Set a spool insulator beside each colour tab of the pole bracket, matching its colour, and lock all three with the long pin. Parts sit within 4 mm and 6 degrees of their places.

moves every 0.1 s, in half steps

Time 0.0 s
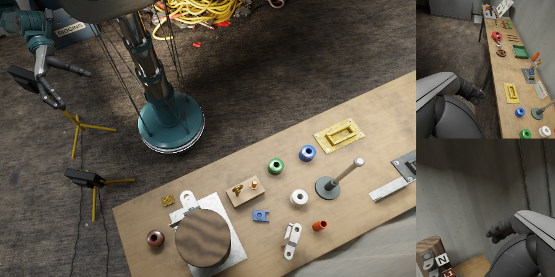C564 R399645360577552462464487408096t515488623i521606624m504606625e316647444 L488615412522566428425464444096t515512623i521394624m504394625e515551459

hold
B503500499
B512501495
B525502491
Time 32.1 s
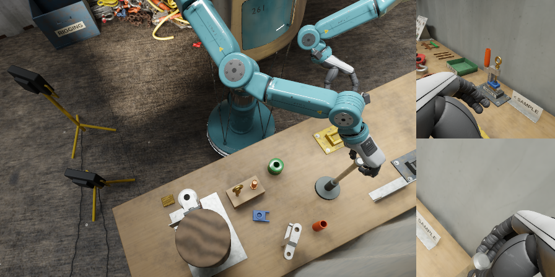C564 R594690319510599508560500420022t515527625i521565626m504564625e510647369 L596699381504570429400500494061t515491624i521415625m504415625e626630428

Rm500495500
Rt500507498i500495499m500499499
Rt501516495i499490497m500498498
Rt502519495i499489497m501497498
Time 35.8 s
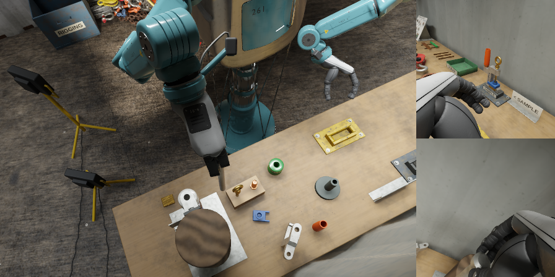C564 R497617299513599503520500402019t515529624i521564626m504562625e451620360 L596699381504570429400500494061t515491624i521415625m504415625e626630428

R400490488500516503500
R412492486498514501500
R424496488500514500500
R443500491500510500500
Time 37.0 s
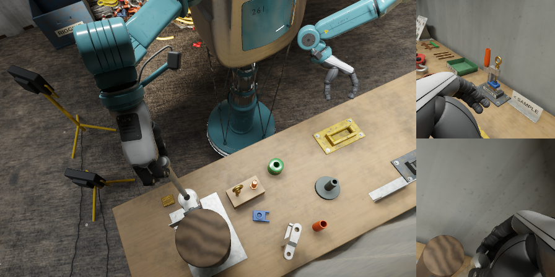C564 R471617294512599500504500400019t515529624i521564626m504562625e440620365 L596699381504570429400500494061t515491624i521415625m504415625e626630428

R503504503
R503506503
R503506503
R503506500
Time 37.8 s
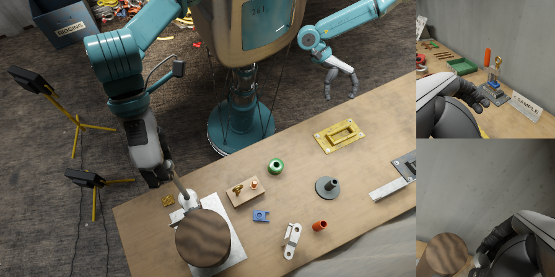C564 R471623295512599500505500400019t515529624i521564626m504562625e438623366 L596699381504570429400500494061t515491624i521415625m504415625e626630428

R498540504t502521493e475520516
R498552504499504498500e467520520
R500562506499510498500
R500578503500520500500
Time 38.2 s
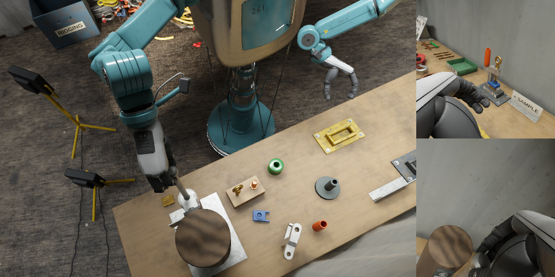C564 R471634296513599499501499400019t515529624i521564626m504562625e431628370 L596699381504570429400500494061t515491624i521415625m504415625e626630428

R501584502500528500500
R500590503500532500500
R500592503500532500500
R498592501502532499500
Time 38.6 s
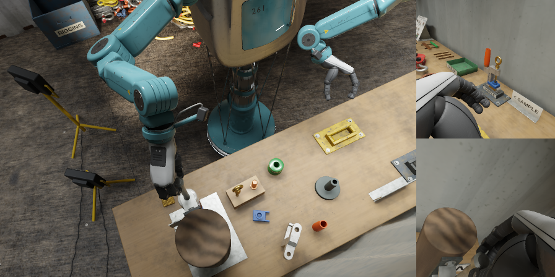C564 R471656296512599496476499403019t515529624i521564625m504562625e427634374 L596699381504570429400500494061t515491624i521415625m504415625e626630428

R500592500502532499500
R501588502500530500500
R501584502500524500500
R501574502500514500500
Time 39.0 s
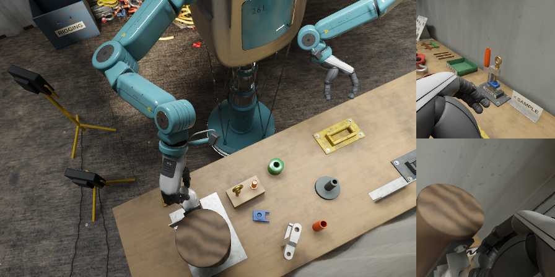C564 R471676296512599494457499410019t515529624i521564625m504562625e427640375 L596699381504570429400500494061t515491624i521415625m504415625e626630428

R500562503
R498544501500502500500e497508505
R500528500e500500500
R500518500
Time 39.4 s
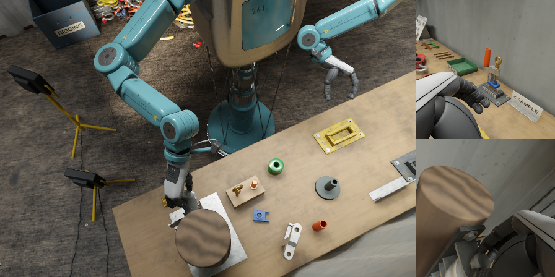C564 R471685296511599494456499410019t515529624i521564625m504562625e427642376 L596699381504570429400500494061t515491624i521415625m504415625e626630428

R501514502
R500510503
hold
hold
R500506500501498502500t501511497i500492497m500497499
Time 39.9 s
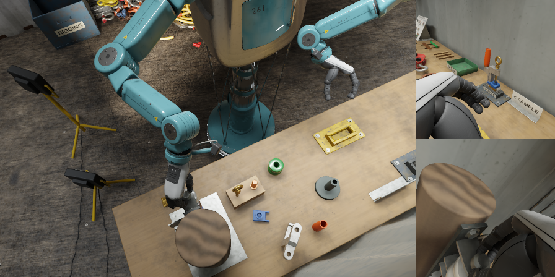C564 R471686296511599493456499410019t515529624i521564625m504562624e427642376 L596699381504570429400500494061t515491624i521415625m504415625e626630428

Rt499500500i500499500m500500501
R500504503502498499500t500499500i500501500m500501500
Rt500499500i500502500m500503501
Rt500499500i500502500m500503501
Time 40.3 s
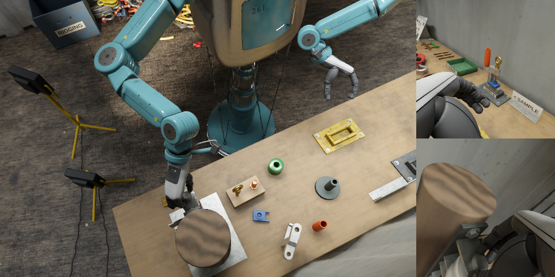C564 R471687296511599494457499410022t515527625i521566626m504563624e427642376 L596699381504570429400500494061t515491624i521415625m504415625e626630428

R500502500t500498500i500502500m500504501
R498490501500502500500t500493500i500509500m500511501
R497472503i500508500m500514501
R492454506500502500500m500509501
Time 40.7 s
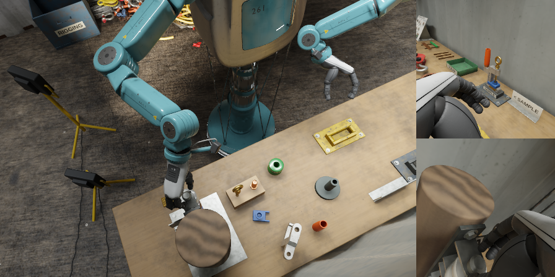C564 R471684296511599494456499410037t515521625i521573626m504573625e427642376 L596699381504570429400500494061t515491624i521415625m504415625e626630428

R489444515i500501500m500502501
R483444533m500499500
R475452551
R471464564m500499500
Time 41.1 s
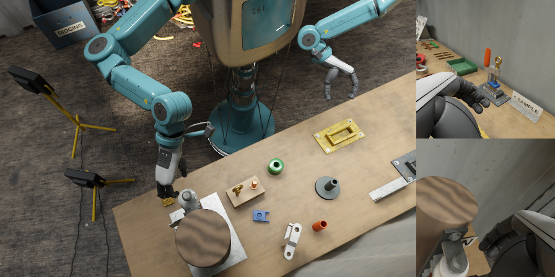C564 R468674301511599493456499410040t515520625i521574626m504575625e421635380 L596699381504570429400500494061t515491624i521415625m504415625e626630428

R471474567
R477482554
R486490536
R494496518
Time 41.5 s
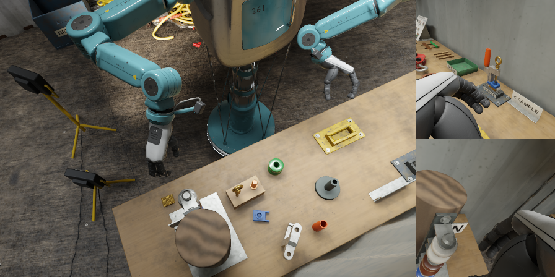C564 R463668314511599493456499410040t515519625i521574626m504574625e413626388 L596699381504570429400500494061t515491624i521415625m504415625e626630428

hold
hold
hold
hold
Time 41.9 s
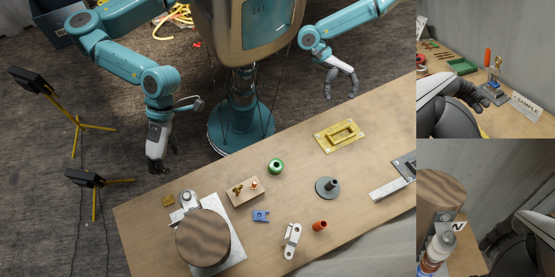C564 R463668315511599494456499410040t515519625i521574626m504574625e413626389 L596699381504570429400500494061t515491624i521415625m504415625e626630428

hold
hold
hold
hold
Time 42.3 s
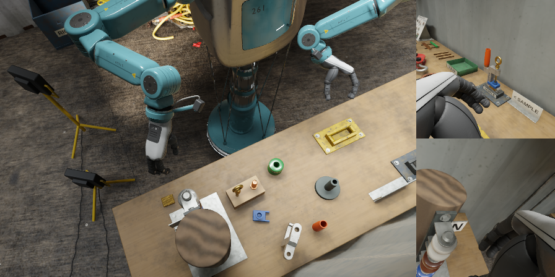C564 R463668315511599494456499410040t515519625i521574626m504574625e413626389 L596699381504570429400500494061t515491624i521415625m504415625e626630428

done
